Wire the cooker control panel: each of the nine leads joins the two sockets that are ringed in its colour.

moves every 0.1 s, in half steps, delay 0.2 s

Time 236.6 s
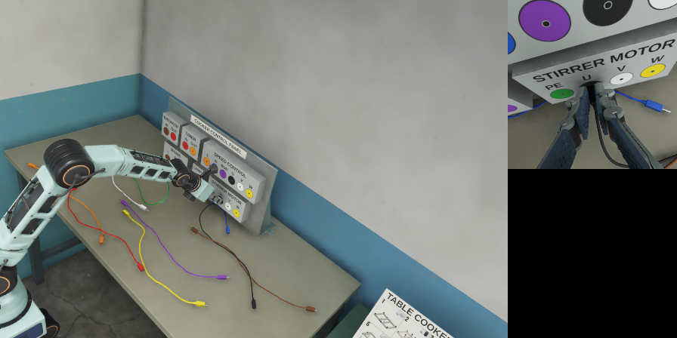C535 R511750547548571552574500432010e420666455

hold
R510502510503500497500
R503500503500500500516
R501500501
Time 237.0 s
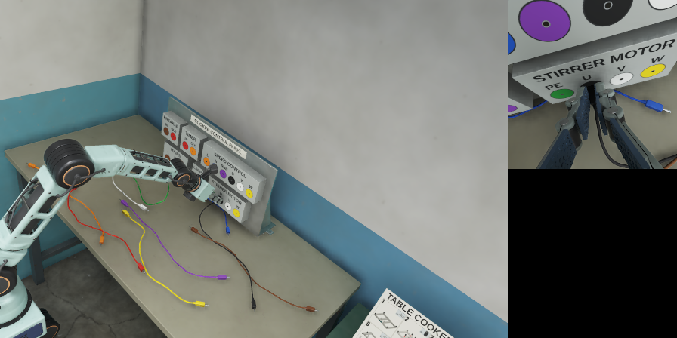C535 R511750547548571552574500433010e420666455

hold
hold
hold
hold
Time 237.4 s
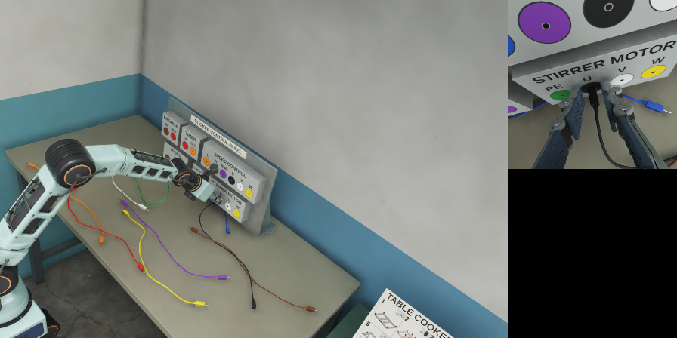C535 R511750547547571552574500433026e420666455

R494490492
R485480483
R468468467496502504500
R454462453490506510500
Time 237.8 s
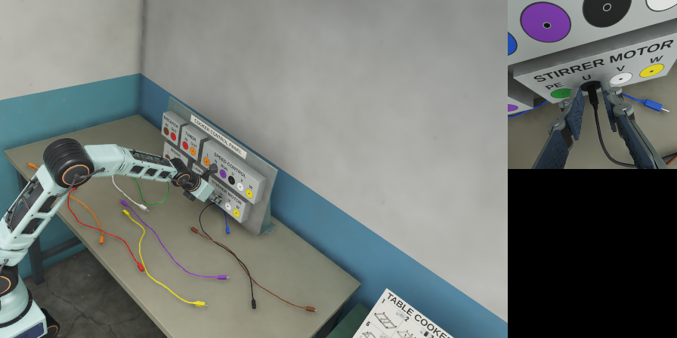C535 R510749546548571552574500433026e419665454

R452466449488516513500
R455480454486526515500
R455492460485530516500
R452494463486532517500
